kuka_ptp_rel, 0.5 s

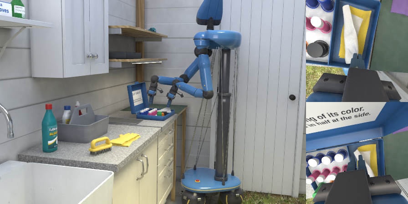R joints -45 39 59 -10 -93 47, 528 180 110, 18 -6 -98, -6 -100 5, 11. L joints -18 -18 128 -2 -91 15, 374 129 84, 32 -6 -94, -6 -100 5, 2. Torso joints 785. Base. Camera -272 3079 538, 26 -96 -14, -97 -26 1

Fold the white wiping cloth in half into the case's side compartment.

L: PTP_REL {A1 7.92, A2 -2.43, A3 -3.02, A4 2.59, A5 5.60, A6 -7.48}
L: GRIP(0.3)
